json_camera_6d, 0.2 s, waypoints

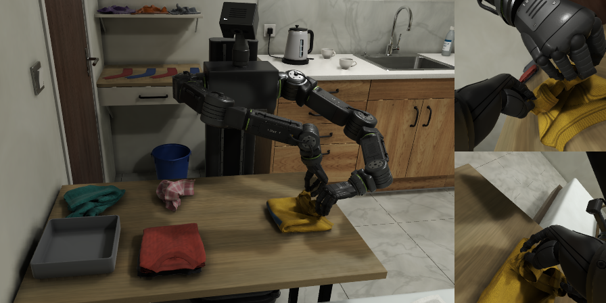R 265 131 1321, -40 85 34, 91 32 26, 0, tips 14 40 102, 25 45 105, 3 45 105, -11 40 102, -23 41 92. L 286 177 1224, -45 85 29, 87 34 37, 0, tips 11 -42 101, 18 -48 106, 3 -47 106, -11 -40 102, -23 -42 92. Base. Camera 1489, 2 -91 -42
{"right": {"position": [0.265, 0.131, 1.321], "rotation": [-0.111, -0.417, 0.902, 0.912, 0.319, 0.260], "gripper": 0.000, "thumb": [0.014, 0.040, 0.102], "index": [0.025, 0.045, 0.105], "middle": [0.003, 0.045, 0.105], "ring": [-0.011, 0.040, 0.102], "little": [-0.023, 0.041, 0.092]}, "left": {"position": [0.286, 0.177, 1.224], "rotation": [-0.212, -0.414, 0.885, 0.868, 0.336, 0.365], "gripper": 0.000, "thumb": [0.011, -0.042, 0.101], "index": [0.018, -0.048, 0.106], "middle": [0.003, -0.047, 0.106], "ring": [-0.011, -0.040, 0.102], "little": [-0.023, -0.042, 0.092]}, "base": [0.000, 0.000, 0.000]}

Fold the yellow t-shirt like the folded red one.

{"right": {"position": [0.264, 0.131, 1.321], "rotation": [-0.111, -0.417, 0.902, 0.912, 0.319, 0.259], "gripper": 0.000, "thumb": [0.017, 0.062, 0.089], "index": [0.016, 0.031, 0.098], "middle": [0.004, 0.037, 0.101], "ring": [-0.011, 0.041, 0.102], "little": [-0.023, 0.042, 0.092]}, "left": {"position": [0.286, 0.177, 1.224], "rotation": [-0.213, -0.414, 0.885, 0.868, 0.336, 0.366], "gripper": 0.000, "thumb": [0.016, -0.061, 0.089], "index": [0.016, -0.029, 0.097], "middle": [0.004, -0.038, 0.101], "ring": [-0.011, -0.041, 0.102], "little": [-0.023, -0.042, 0.092]}, "base": [0.000, 0.000, 0.000]}
